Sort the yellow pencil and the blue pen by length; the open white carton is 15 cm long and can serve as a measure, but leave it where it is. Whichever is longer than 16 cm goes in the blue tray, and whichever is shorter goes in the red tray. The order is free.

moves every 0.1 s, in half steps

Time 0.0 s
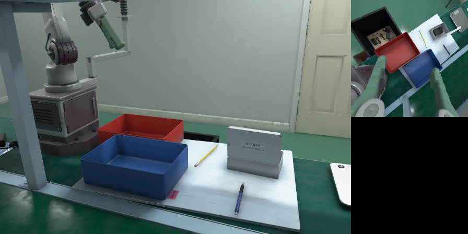C519 R453517475546588512535494407100

R500500500500500500460
R506504499500504498460
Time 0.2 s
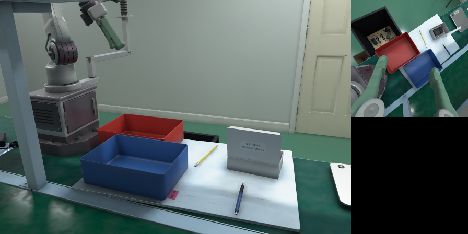C519 R453517475546588512535494407090

R516508500498508498460
R533518501499516496460
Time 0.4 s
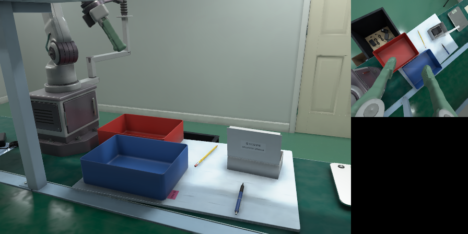C519 R455518475547588509531493405051

R549530499502526492475
R561540495503532488500
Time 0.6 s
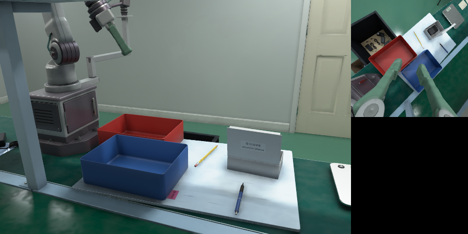C519 R461522475551586505521493402036

R563546492503536488500
R562548487503540488500
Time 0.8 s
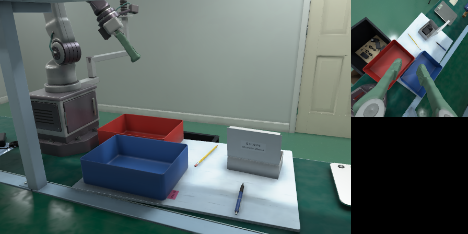C519 R468527474554584499507494400036

R559550483504544491500
R559554476504548493500
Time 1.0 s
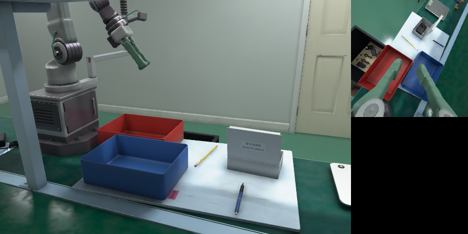C519 R475533471556582491490496401036

R560556472501552494500
R558556470501554496500
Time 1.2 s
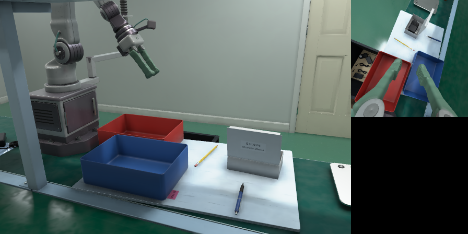C519 R481539468554582481471497404036

R556552470501556496500
R552552471498556500500
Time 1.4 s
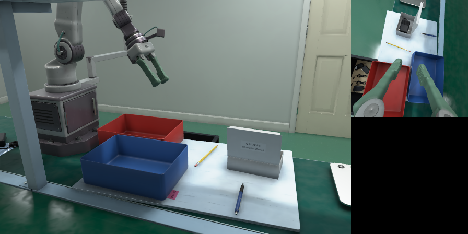C519 R487545465550581470451498413036

R549554472496558501500
R549556474496560501500
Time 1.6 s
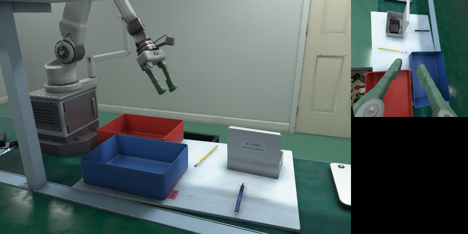C519 R492551462541581459434496425036

R546558478494560499500
R542558479492558498500
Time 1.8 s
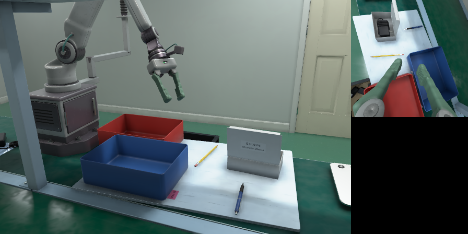C519 R497557460531580449419495442036

R540558478492558500500
R535558481492558500500
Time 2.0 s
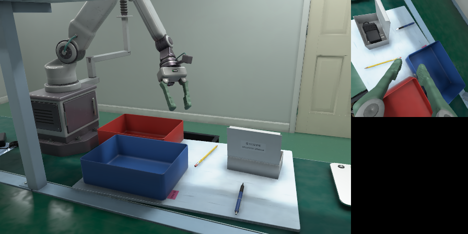C519 R501563458519579441408493461036

R535560483492558498500
R532560485495558497500
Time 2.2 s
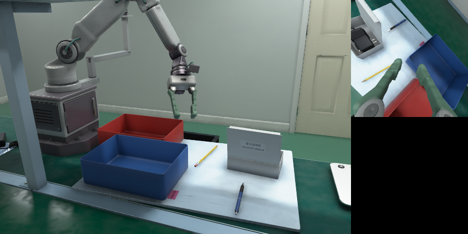C519 R505570456505577437402492483036

R530558486495554495500
R529554490495550495500
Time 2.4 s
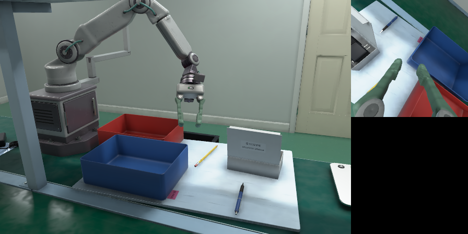C519 R508576455493576436400494503036

R527552490495548495500
R523550491497544495500
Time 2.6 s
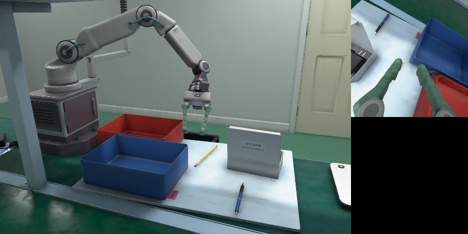C519 R510582454483575437402495521036

R519548490497540495500
R514550491499538494500
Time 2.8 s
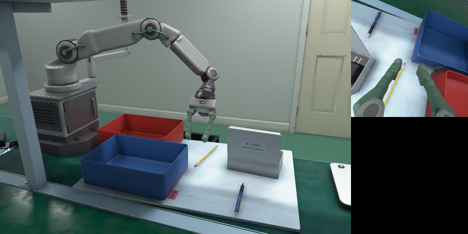C519 R512587453474575439406496535036

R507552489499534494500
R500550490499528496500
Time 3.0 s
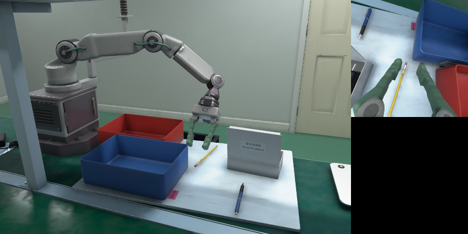C519 R512593452468576443412498547036

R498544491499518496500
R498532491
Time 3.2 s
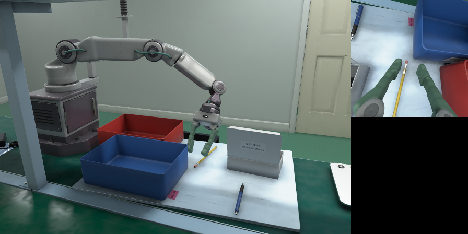C519 R512598451466576445414499552036

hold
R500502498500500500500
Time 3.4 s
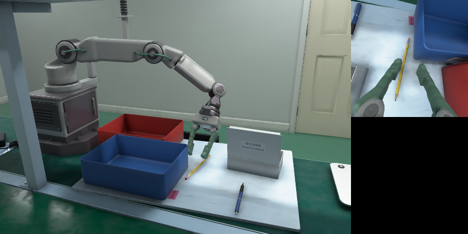C519 R512599450466576445414499552036

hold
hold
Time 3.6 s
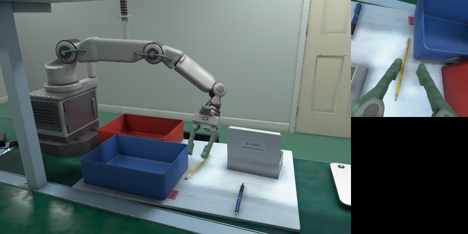C519 R512599450466576445415499552036

R504498501500492500500
R508494500502482502500
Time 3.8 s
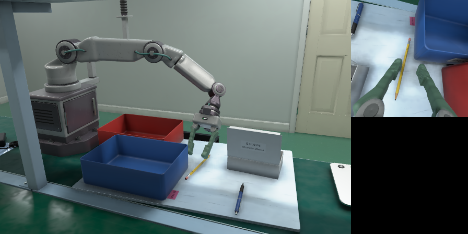C519 R512598450468576444412499548036

R514490501503468505500
R518490500505454507500
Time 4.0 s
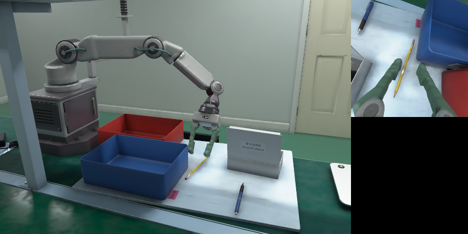C519 R514597450474576441407496536036

R521490499504446509500
R521490499504444509500
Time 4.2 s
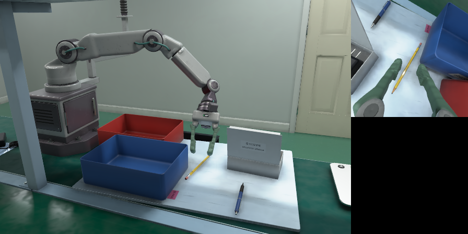C519 R516596450484576437402493516036

R519490498504444509500
R517492496506442512500
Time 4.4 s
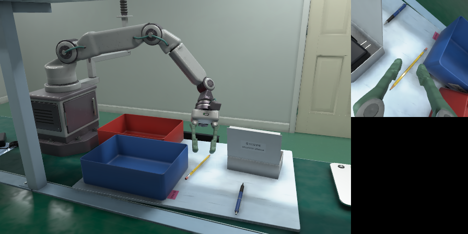C519 R518595450495577436401489494036

R517494496506442512500
R517494496504442511500
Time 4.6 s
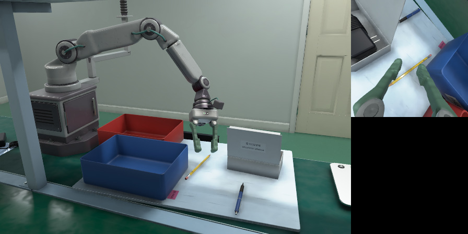C519 R520594449506578437405485473036

R517496498502444511500
R515498497504444511500
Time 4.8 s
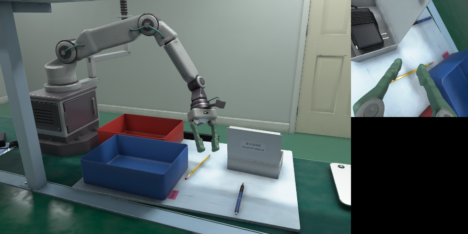C519 R522594449516578440414481453036

R515498497504444511500
R515498497504442511500
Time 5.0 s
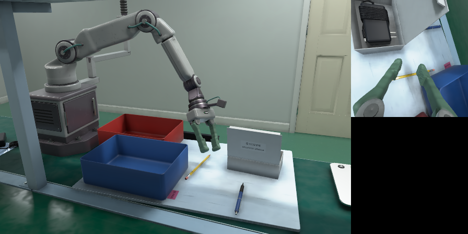C519 R523594449525580445426479436036

R513498499504444509500
R510498500506444510500
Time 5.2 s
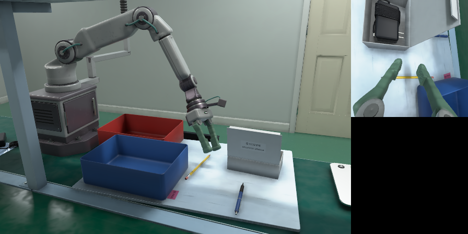C519 R525594449533582453442477421036

R508500500506442512500
R506498501504442511500
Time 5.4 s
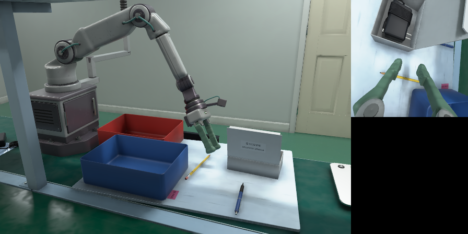C519 R525593449538584462462477411036

R503500503504444509500
R502500502506444510500
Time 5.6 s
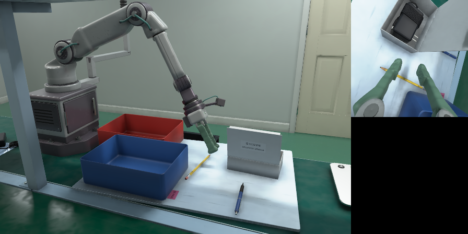C519 R526593449542586472482477404036

R497500503506444512500
R495500505506444512500
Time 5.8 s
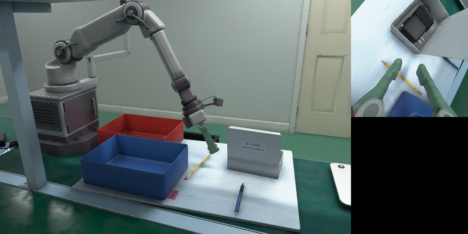C519 R525593450543588482504479402036

R492502506506446512500
R490506508505444513500
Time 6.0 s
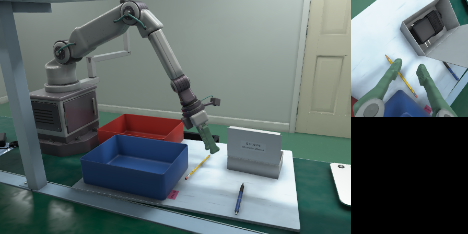C519 R524594450542590493525481405036

R488508510505444515500
R484510509504446517500
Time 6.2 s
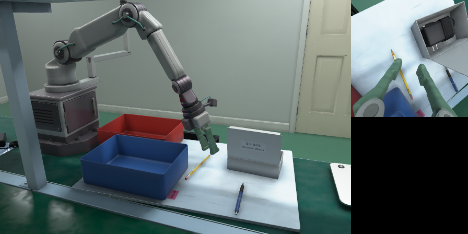C519 R523595451537593502545484412036

R482512506504446519500
R480514506502446519500
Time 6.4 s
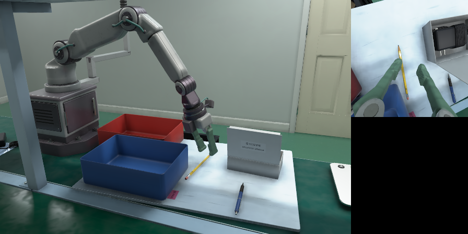C519 R521596452529595510563489423036

R481514504500448518500
R483516504499452520500
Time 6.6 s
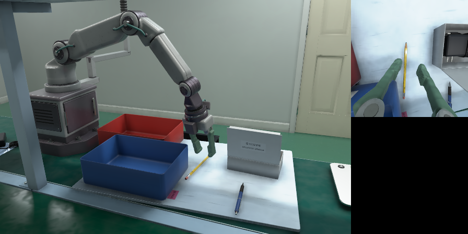C519 R519598452519597514577494437036

R487514501498462516500
R491508502500476510500
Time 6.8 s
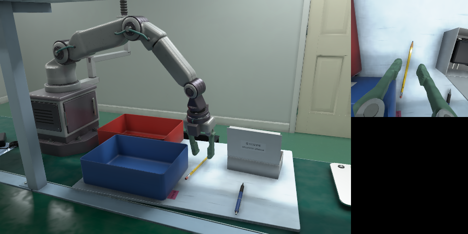C519 R517599453512598516585498447036

R496504501499490506500
R500502502500498502500
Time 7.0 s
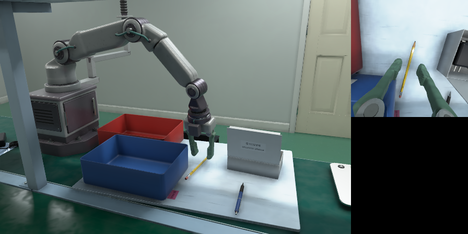C519 R517599453510598516586499450036

R500500500
hold
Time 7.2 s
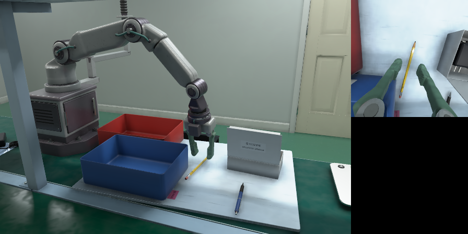C519 R517599453510598516586499450036

hold
R500508500
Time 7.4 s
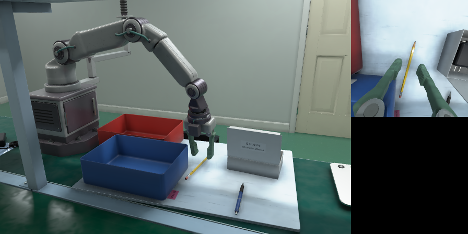C519 R517599453510598516586499449036

R498518500500500500485
R498526500
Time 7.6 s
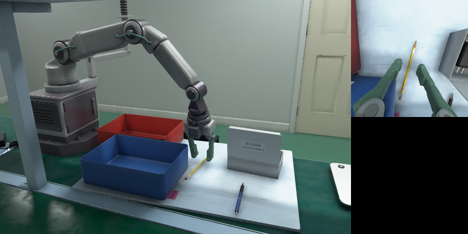C519 R517602453510598516586499450031

R500530500
R502524500
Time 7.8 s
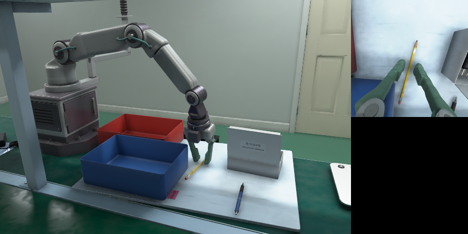C519 R517605453510598516586500449021

R502516500500500500488
R500508500
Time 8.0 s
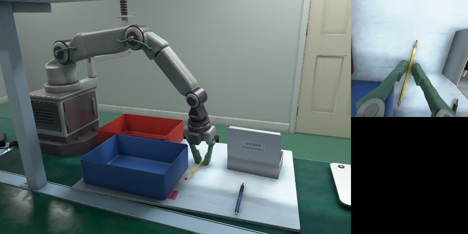C519 R517606453510598516586499449009

R498506502500500500494
R500508502
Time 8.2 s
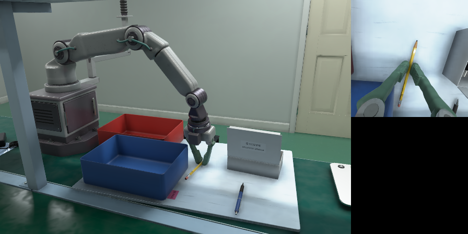C519 R517606453510598516586499449005

hold
hold
R500506502
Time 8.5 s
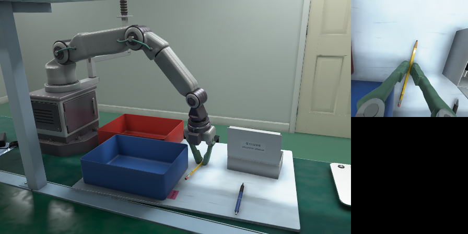C519 R517606453510598516586499449005

R500504502
R500500502
R502490500500500498500
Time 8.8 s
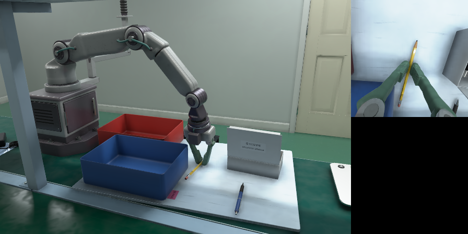C519 R517606453510598516586499449005

R505466495499502496500
R511438488498506489500
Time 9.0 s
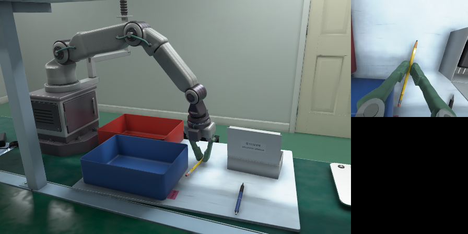C519 R518601452513598515586497448005

R519412478495514478500
R525396469491524467500
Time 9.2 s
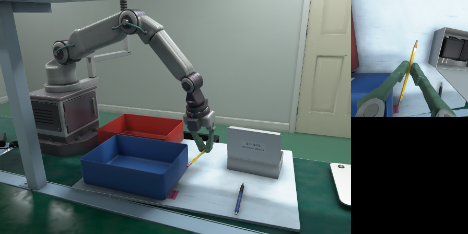C519 R520591449523597512581487443005

R518402467490536463500
R504420466491544467500
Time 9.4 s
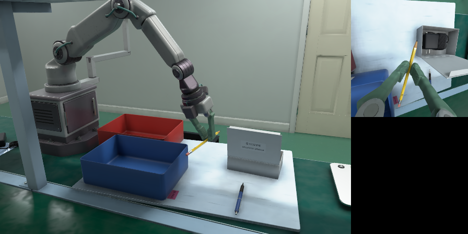C519 R521581446537593504570475433005

R485446468491550475500
R472464471492554482500
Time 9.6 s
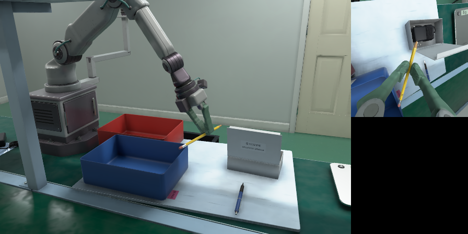C519 R519576442545589493553467422005

R459480474494556488500
R450490476495558495500
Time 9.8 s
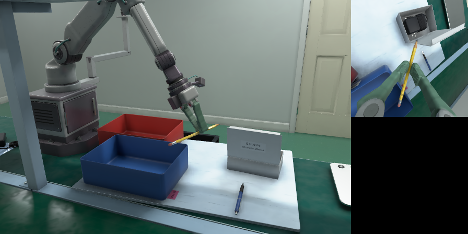C519 R515574439546587482534464413005

R441500479496560499500
R435506481495558503500
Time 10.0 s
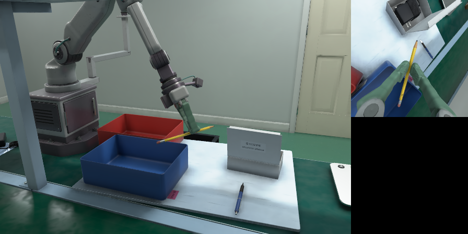C519 R508574437541587471514463408005

R430512484496558507500
R427514486498558510500
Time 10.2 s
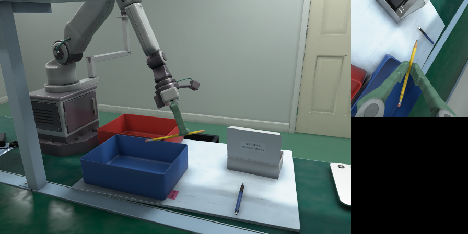C519 R500575435531587462495462408005

R423516487502558511500
R419520486503558513500
